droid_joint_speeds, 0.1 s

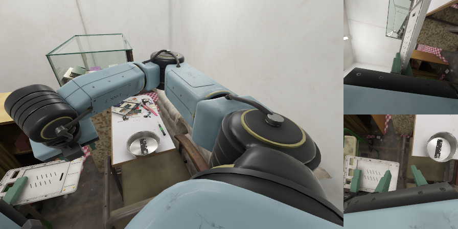R joints 93 48 -89 131 -113 103 107, 408 -220 921, 40 -26 -88, -47 -88 5, 54. L joints 12 -8 -27 100 -139 32 51, 501 -104 869, 67 -74 -1, 0 1 -100, 5. Torso joints 185. Camera 59 -80 1235, 36 -74 -57, -90 -44 0

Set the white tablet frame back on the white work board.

[0.24, -0.44, -0.41, -0.18, 0.07, 0.04, 0.96, 0.51, 0.00, 0.02, -0.02, -0.05, 0.05, -0.06, -0.04, 1.00, 0.019]
